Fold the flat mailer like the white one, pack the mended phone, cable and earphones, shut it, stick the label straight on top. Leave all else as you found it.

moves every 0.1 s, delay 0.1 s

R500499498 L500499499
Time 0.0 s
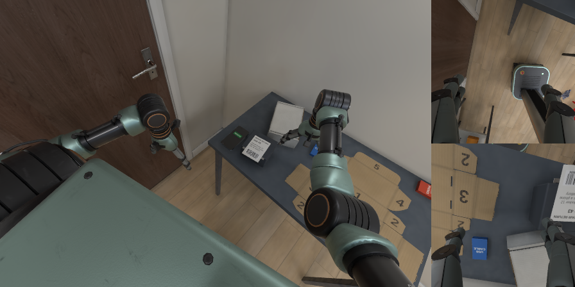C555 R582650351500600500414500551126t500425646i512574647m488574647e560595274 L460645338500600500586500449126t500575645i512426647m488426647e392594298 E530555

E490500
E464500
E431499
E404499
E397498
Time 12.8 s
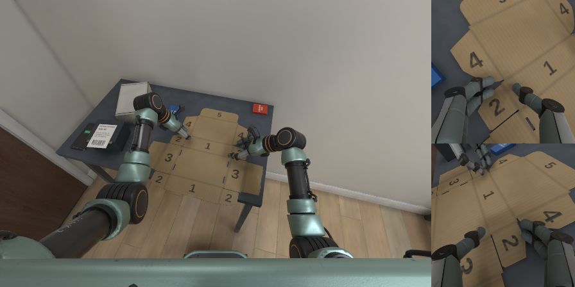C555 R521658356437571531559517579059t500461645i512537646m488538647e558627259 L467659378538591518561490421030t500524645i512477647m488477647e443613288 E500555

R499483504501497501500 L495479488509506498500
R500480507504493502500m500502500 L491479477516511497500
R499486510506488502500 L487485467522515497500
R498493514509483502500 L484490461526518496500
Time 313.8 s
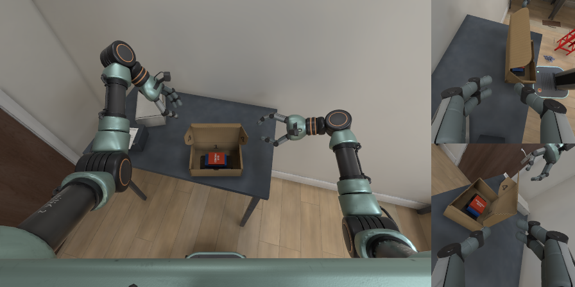C555 R544636364414545522478427565042t500470645i512530646m488529646e587617272 L463621376553585500500500400037t500527646i512473646m488473646e434600301 E500555

R498511517488489498500 L512496494
R498507510492493498500 L522494490502499501500
L530495487504497501500
R500500498499500499500 L536498488503498502500
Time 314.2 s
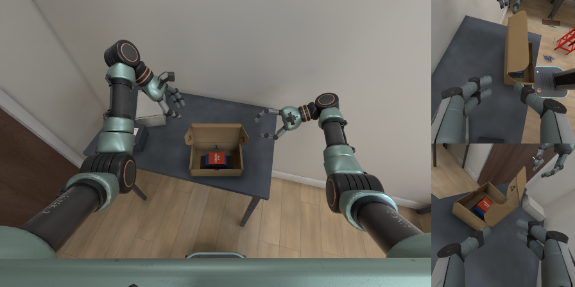C555 R544640371413549501466439572042t500470645i512530646m488529646e581606292 L468620374552585501500501400037t500527646i512473646m488473646e438601300 E500555

L537502491500500504500
L531505496497502504500
L523506499496502503500
L512504500
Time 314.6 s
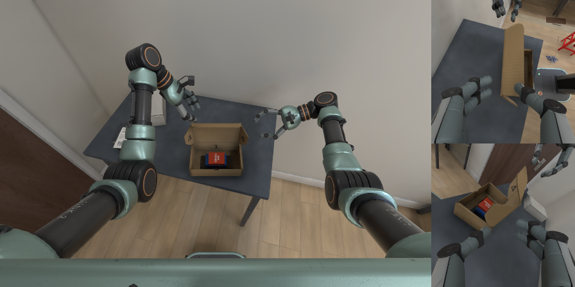C555 R544641371413550500466440572042t500470645i512530646m488529646e580606293 L482621372548588502501502400037t500527646i512473646m488473646e450603298 E500555

hold
hold
hold
hold
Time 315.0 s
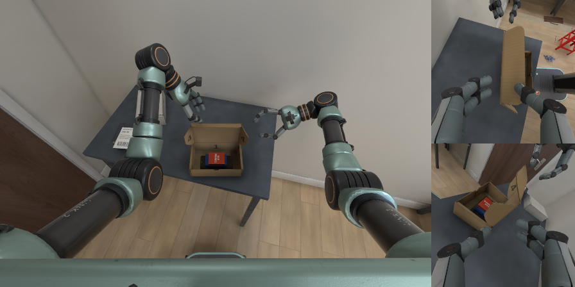C555 R544641371413550500466440572042t500470645i512530646m488529646e580606292 L485622371547588499500500400037t500527646i512473646m488473646e453602298 E500555

hold
L499500500
hold
hold
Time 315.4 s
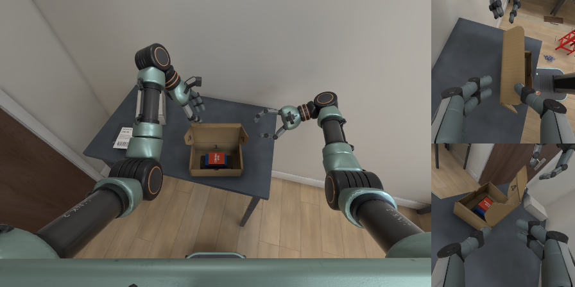C555 R544641371413550500466440572042t500470645i512530646m488529646e580606292 L485622371547588499500500400037t500527646i512473646m488473646e453602298 E500555

hold
L499504497
L499510495
L499518492
L500523491
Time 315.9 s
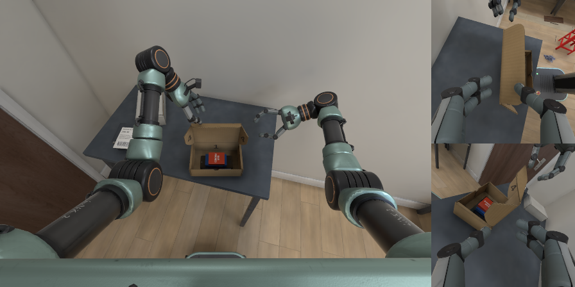C555 R544641371413550500466440572042t500470645i512530646m488529646e580606292 L485624371547588499500500400037t500527646i512473646m488473646e453603297 E500555

L500527493t500501500
L500528496
L499524498
L499518499
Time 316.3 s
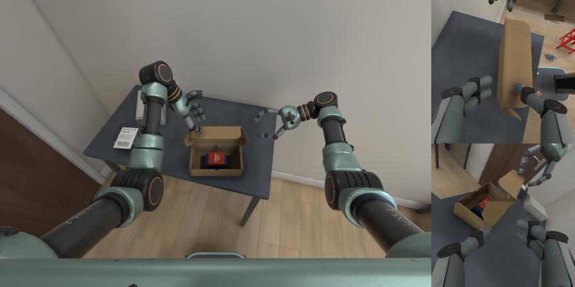C555 R544641371413550500466440572042t500470645i512530646m488529646e580606293 L485634369548588499500500400038t500528646i512473646m488473646e453607294 E500555

L499510500
hold
hold
L499503499
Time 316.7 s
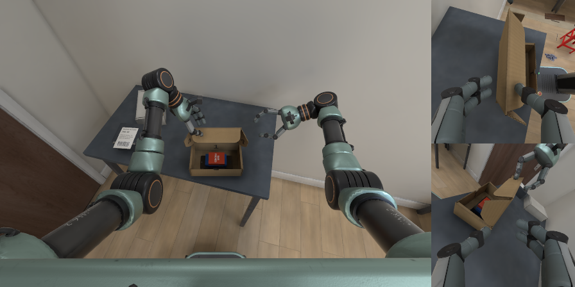C555 R544641372413550500466440572042t500470645i512530646m488529646e580606293 L485638369548588499500499400038t500528645i512473646m488473646e453608293 E500555

Li500504500m500504500
L499504500i500505500
L499505501m500504500
L499506502i500505500m500504500
L499506502i500505500m500504500
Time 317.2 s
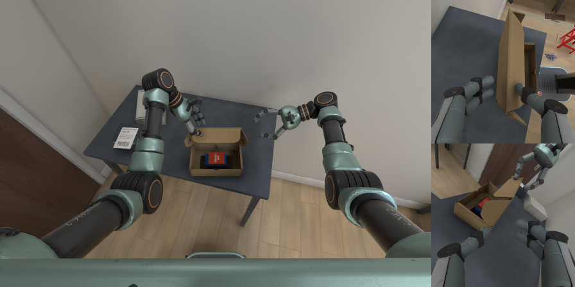C555 R544641372413550500466440572042t500470645i512530646m488529646e580606293 L485638369548588499500499400034t500528645i512477646m488476646e453608293 E500555

L499505501i500505500m500504500
L499504500i500505500m500504500
L500504501i500505500m500504500
L500505502i500505500m500504500
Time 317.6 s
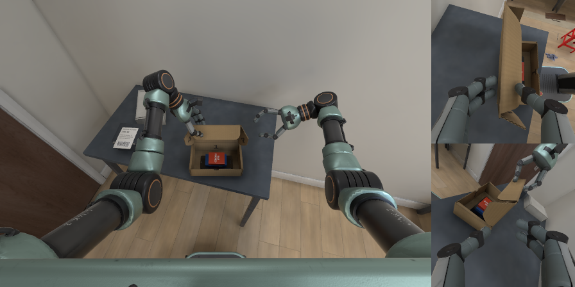C555 R544641372413550500466440572042t500470645i512530646m488529646e580606293 L485640370547588499500499400029t500528645i512483646m488481646e453608293 E500555

L499505503i500505500m500504500
L499505502i500501500m500504500
L499504502i500499500m500504500
L499503502m500504500
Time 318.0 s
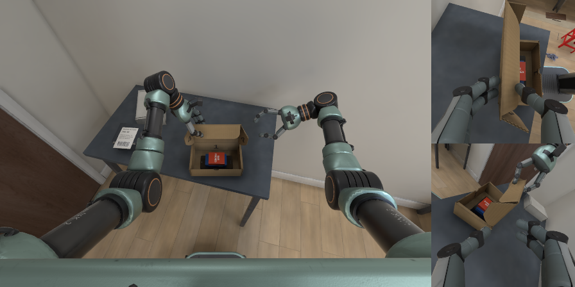C555 R544641371413550500466440572042t500470645i512530646m488529646e580606293 L485642371547588499500499400025t500529645i512487647m488486646e452608293 E500555

L499502503m500505500
L500503502m500505500
L500504502t500494499i500504499m500502499
L499503502t500484496i500512496m500508496
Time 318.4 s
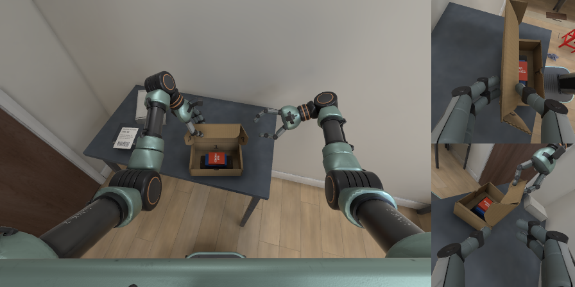C555 R544641372413550500466440572042t500470645i512530646m488529646e580606293 L485643372547588499500499400024t500529646i512486647m488490647e452607294 E500555

L499502501t500475491i500518492m500514492
Lt500477491i500516493m500517492
Lt500483493i500514494m500516493
Lt500492497i500508498m500509497
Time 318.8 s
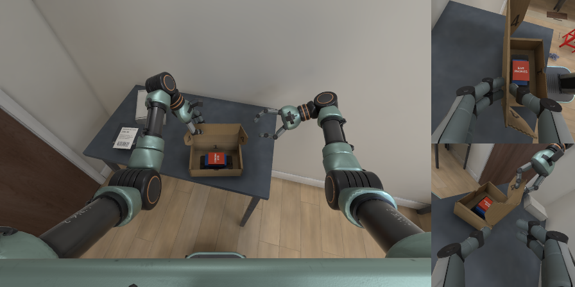C555 R544641371413550500466440572042t500470645i512530646m488529646e580606292 L485644372547588499500499400003t500516642i512496643m488496643e452607294 E500555

Lt500491497i500507498
Lt500490496i500508497m500509497
Lt500488496
L500499499
hold
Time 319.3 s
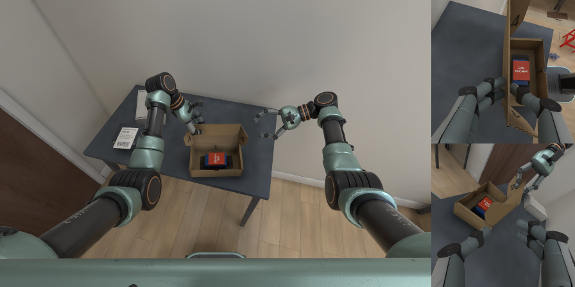C555 R544641371413550500466440572042t500470645i512530646m488529646e580606292 L485644372547588500500500400003t500517644i512497644m488497644e452607294 E500555

hold
Lt500487495i500509497m500510496
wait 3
Lt500489496i500508497m500508497
Lt500496499i500503499m500503499
Lt500501500i500499500m500499500
Lt500502500i500498500m500498500
Lt500503500i500496500m500496500
Lt500503500i500496500m500496500
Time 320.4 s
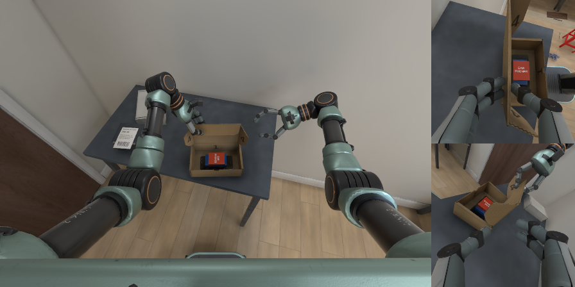C555 R544641371413550500466440572042t500470645i512530646m488529646e580606293 L485644372547588500500500400008t500521645i512495645m488496645e452607294 E500555

Lt500513500i500480500m500480500
Lt500519500i500471500m500471500
Lt500519500m500477501
Lt500514500i500489501m500489501
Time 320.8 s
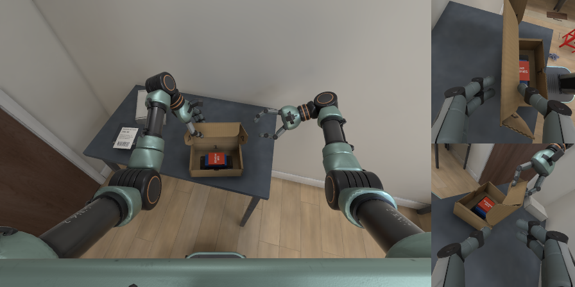C555 R544641371413550500466440572042t500470645i512530646m488529646e580606293 L485644372547588499500499400045t500537645i512474646m488474646e452607294 E500555

Lt500508500i500499501m500498501
L499496498
L499493497t500500499m500501500
L499488495t500497500
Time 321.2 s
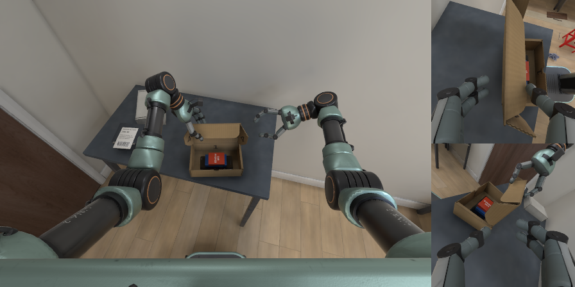C555 R544641371413550500466440572042t500470645i512530646m488529646e580606293 L485643372547588499500500400062t500548645i512469646m488468647e452607294 E500555

L498483493t500495500
L496478493t500494501
L493476494t500494501
L490475495499499499500
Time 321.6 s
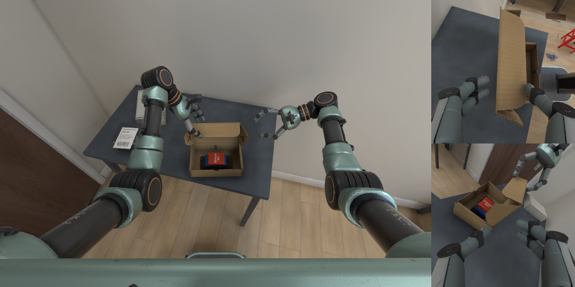C555 R544641371413550500466440572042t500470645i512530646m488529646e580606293 L484636370547588500500500400056t500543645i512469646m488469647e452607294 E500555

L488477495496496498500t500496500
L487484495491490495500t500495500
L488492495487485491500t500494500
L488498496484481489500t500494500
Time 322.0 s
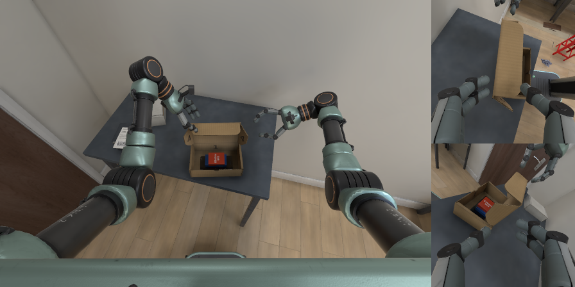C555 R544641371413550500466440572042t500470645i512530646m488529646e580606293 L480628368552586497509491401051t500537646i512469646m488469647e448606295 E500555

L488501496482478487500
L488502495482477487500
L488502495482477487500
L489502495482478487500
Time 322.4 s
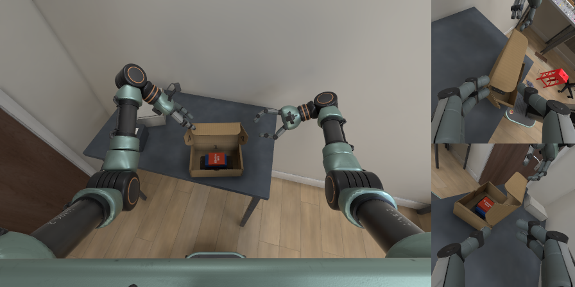C555 R544641371413550500466440572042t500470645i512530646m488529646e580606292 L476629367567574496534464413046t500532646i512469646m488469647e439608293 E500555

L488502495481478487500
L488502495481477487500
L489502495481477487500
L490502494481477487500
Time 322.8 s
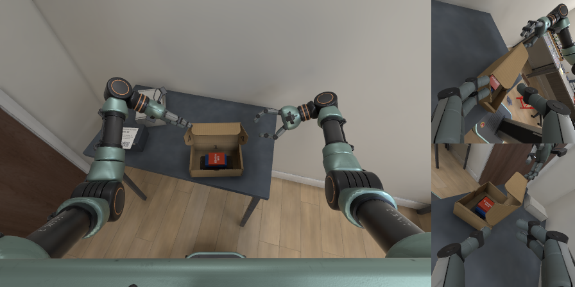C555 R544641371413550500466440572042t500470645i512530646m488529646e580606292 L471629366580560501549436440046t500532646i512469646m488469647e429612288 E500555

L490503494482478488500
L493508493486482490500
L498514493490487493500
L502517493494493496500
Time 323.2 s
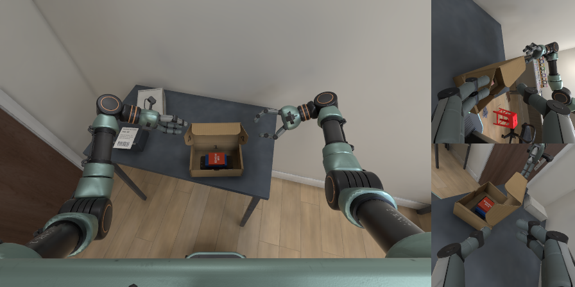C555 R544641371413550500466440572042t500470645i512530646m488529646e581606293 L468632364586549512550418472046t500532646i512469646m488469647e423617279 E500555

L504515494
L503509496
L501503498500500500500
hold
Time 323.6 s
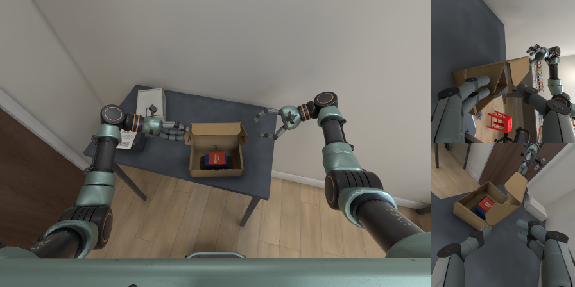C555 R544641371413550500466440572042t500470645i512530646m488529646e580606293 L469637362587547514549416477046t500532646i512469646m488469647e423619275 E500555

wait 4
L501498499
hold
hold
hold
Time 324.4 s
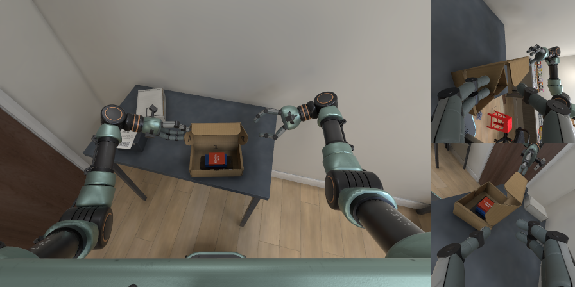C555 R544641371413550500466440572042t500470645i512530646m488529646e580606293 L470637362587547514549416477046t500532646i512469646m488469647e423619275 E500555

R491501500 L501500498
R482502502499500500500 L502501497500499500500
R476503503 L503503497
R476503504499500500500 L503503497
R477503504499500500500 L504502497
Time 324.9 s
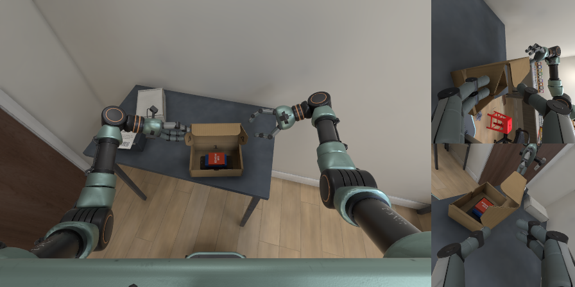C555 R538642372413550500466441573042t500470645i512530646m488529646e577606294 L470638362587547515550416477046t500532646i512469646m488469646e423620274 E500555

R479502503 L504502498500499500500
R484501499 L505503498500498499500
R490501495 L507504498499498499500
R493500492501500500500 L508504498498499499500
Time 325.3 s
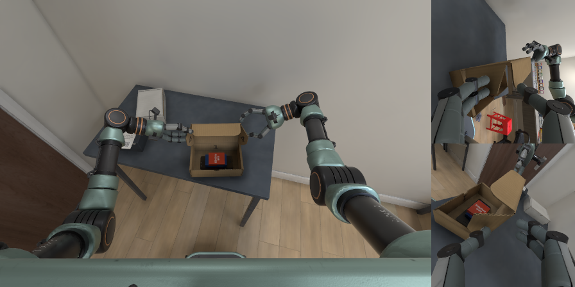C555 R530643374413550499466441573042t500470645i512530646m488529646e572606295 L472639361587547516550416478046t500532646i512469646m488469646e425621273 E500555

R493499492 L509504498498499499500
R493500492501499500500 L508504498499499498500
R493499493 L508504498499499498500
R493500493 L508505499498499499500
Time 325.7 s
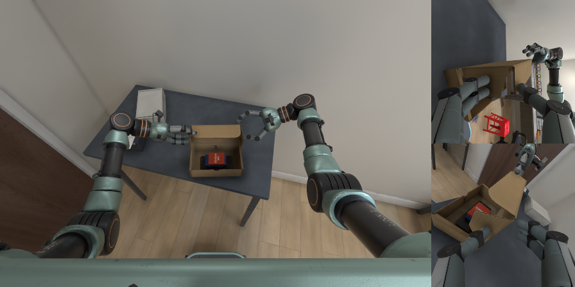C555 R527644371413550499465441573042t500470645i512530646m488529646e570609292 L475641361587546516548415481046t500532646i512469646m488469646e427622272 E500555

R494500493502499500500 L508505498
R495503490506497500500 L506506493503502501500
R497506487510494501500t500499501 L503507488508506503500
R498508486512493501500 L501508485511509505500
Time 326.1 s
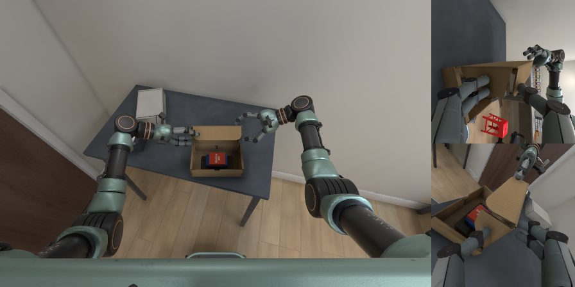C555 R525644369414551499463438569042t500470645i512530646m488529646e570611289 L478643360588546516548414481046t500532646i512469646m488469646e429622271 E500555

R499508486513492501500 L501508485512510506500
R499508487514492500500 L501510485512509506500t500499500
R499509487514492500500i500499500 L501512486512508507500
R499509487514492500500i500498501 L501512487511508507500
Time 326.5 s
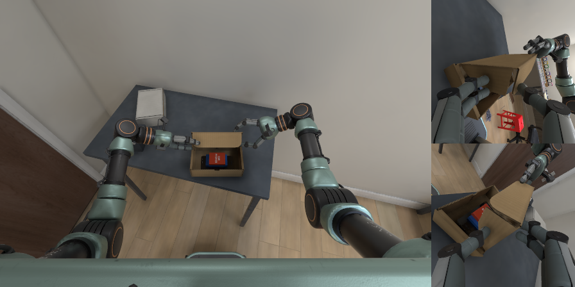C555 R524648364413550499457427553043t500469646i512531646m488529646e570615285 L478647355586550513551423462047t500533646i512468646m488469646e430624267 E500555

R499509487514492500500 L501512487511508507500i500501501
R499508488513492500500i500497500 L501511489511506507500
R499506490512493501500i500496500 L501510492511504507500i500502500
R499506491512493501500t500501500 L501509494511504508500t500499500
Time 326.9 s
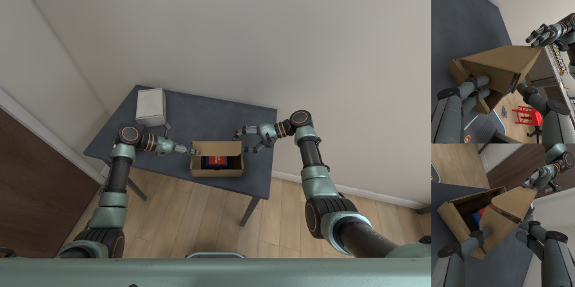C555 R524651359414550499452418532044t500469646i512531647m488529646e570618280 L478652350582556514554436446047t500532646i512468647m488469646e431626263 E500555

R500506491513493500500i500496499 L501509494510504508500
R500506491513493500500t500501499i500496499 L501508494510503507500t500498500i500502500
R500505491512493500500i500495499 L501508494510503507500
R500502494507496500500 L500504496506502505500
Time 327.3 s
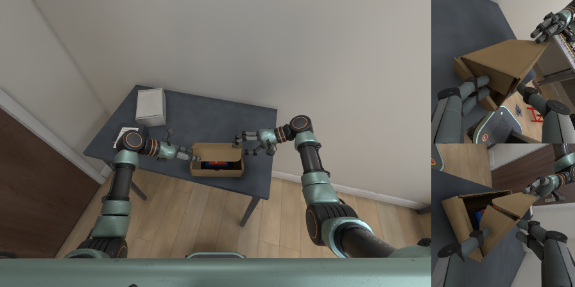C555 R524654356413550499450414513044t500469646i512531647m488529646e570620276 L478657348576562518557450434046t500532646i512468647m488469646e433627257 E500555

R500501497503498500500
Rt500503499i500496499m500498500 L500500500i500503499
Rt500506499i500494499m500496500 Li500504499
Rt500505499i500496499m500497499
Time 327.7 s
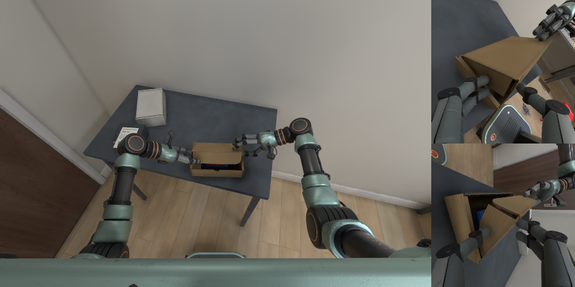C555 R524655354413550499450414505044t500468645i512530647m488529646e570620276 L477658347573565520558456431046t500532646i512468647m488469646e435628256 E500555

R503498498501500496500t500501500i500499500m500501500 Lt500499499
R506498497502500493500t500498500i500501500m500504500
R507498496502500491500t500496500i500502500m500505500
R507499496502500491500t500495500i500502500m500505500 L500499499501500500500t500499500
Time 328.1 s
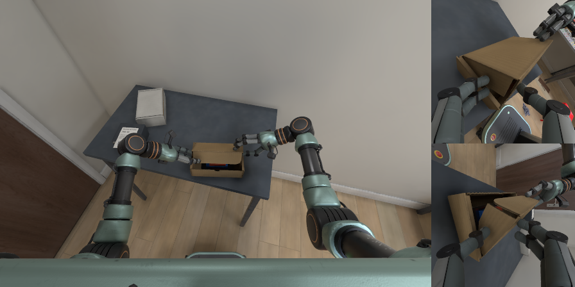C555 R525655354416554500446416505044t500469645i512532647m488528646e570621275 L478658347573565520558456431046t500532645i512469646m488469646e435628256 E500555

R504501496502500491500t500495500i500503499m500506500 L501500499503501501500i500503500
R502502496502500491500t500491500i500509499m500511500 L502500498504502503500i500501500
R500503496502500490500i500508499 L503500498505503504500i500499500
R500503496502500491500 L503500498507503505500
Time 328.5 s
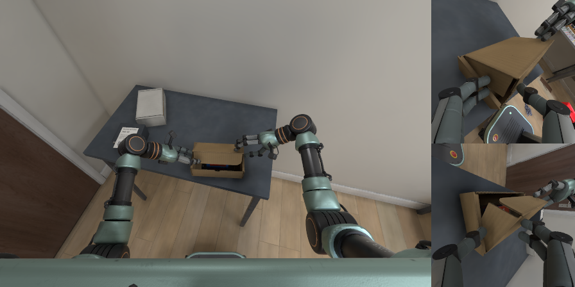C555 R528656353423564501436423503058t500462645i512539647m488535646e570622273 L478658347572565522558459429045t500532645i512470646m488469646e435628255 E500555

R499505495501500494500i500503500 L502503496512500509500
R500507493 L501504494517496513500t500501500i500501500
R500508492i500499500 L500504493518495512500
R500508493i500497500 L500503494516496510500
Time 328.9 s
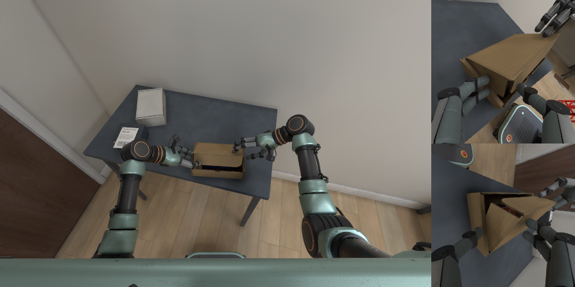C555 R528658351429571502429429502069t500457645i512546646m488541646e568623270 L478660346564570532562478424045t500531645i512469646m488469646e441629248 E500555

R499508494 L500504495515497509500
R499509495i500495500 L500504496514497508500
R500509495i500494501 L500503496512497505500
R500509495i500493501 L499502495510497503500
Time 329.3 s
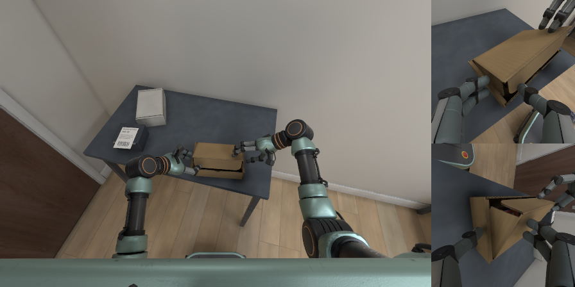C555 R527661350429571502429429502070t500457645i512547646m488542646e567624269 L478661345554569548566501425046t500533645i512469646m488469646e449629236 E500555

R500509496i500492501 L499503495509498501500
R499508496i500491500 L499503495508499500500t500499500
R500505497i500491500 L500501497505500500500
Ri500491500
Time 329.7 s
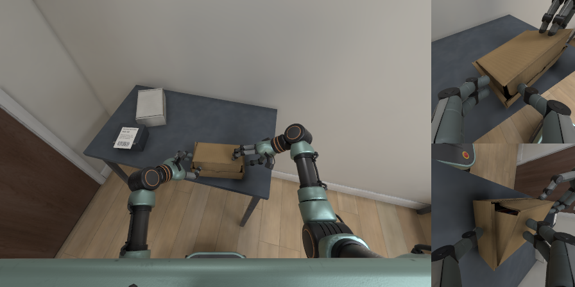C555 R527665348429571502429429502069t500457645i512545647m488542646e567625267 L478663344550562560568515428046t500533645i512469646m488469646e451628229 E500555

Ri500491500
L500500499
Ri500491499
hold
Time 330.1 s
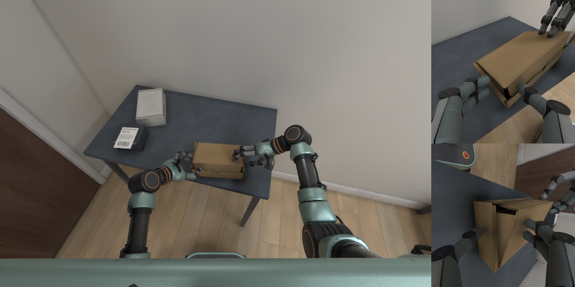C555 R527665348429571502429429502068t500457645i512543647m488542646e567625267 L478663343550561561568516429045t500532645i512469646m488469646e451628228 E500555

R501501497500501500500 L499497497
R502503492500504500500 L497495494
R503504489500505500500 L493491491
R502505491 L488487491
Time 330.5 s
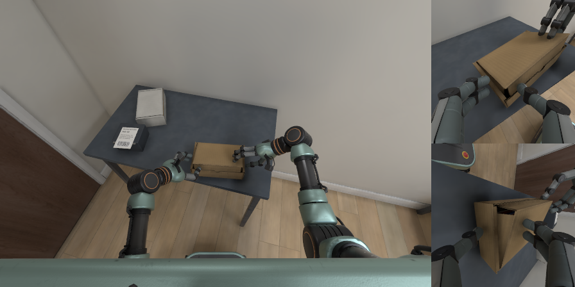C555 R528666347429571504430429504066t500457645i512540646m488542646e567625265 L477662342550561561568516429045t500532645i512469646m488469646e451628227 E500555

R500506496 L484484493
R499507498i500496500 L483485494
R499507495i500497500 L481485496
R499507489i500498500 L479483498
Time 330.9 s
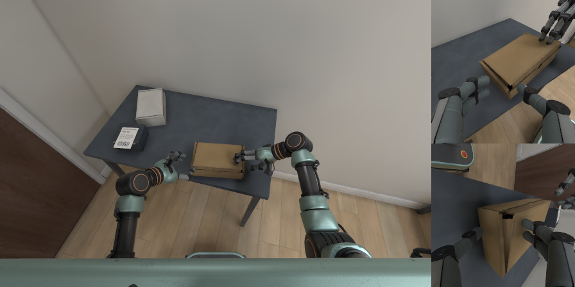C555 R528668345429570506430429506066t500457645i512539646m488542646e568626262 L471657340550561561568516429045t500532645i512469646m488469646e443628225 E500555

R499507485i500499500 L477482500
R498508483 L476481501
R499507486i500500501 L481485501
R499506492 L490492500
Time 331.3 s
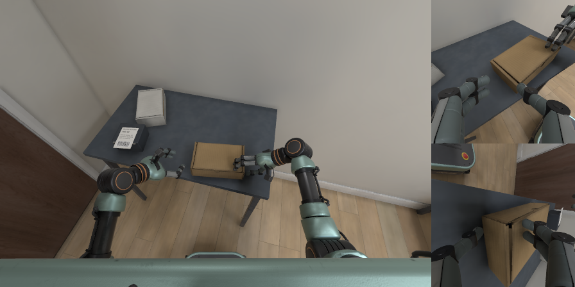C555 R528672340429570506430429506066t500457645i512540646m488542646e568628257 L462650340550561561568516429045t500532645i512469646m488469646e427627226 E500555

Ri500499501m500500501 L498497500
hold
R500498500i500499500
R500493499500501499500 L500500499
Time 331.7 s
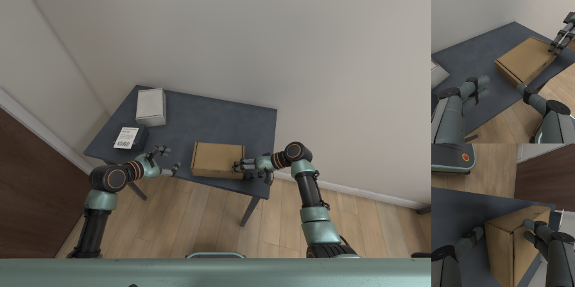C555 R528673338429570506430429505068t500457645i512541647m488543646e568628256 L460648340550561561568516429045t500532645i512469646m488469646e423627227 E500555

R502481503m500498500
R507465510i500501499
R509464512
R506479507
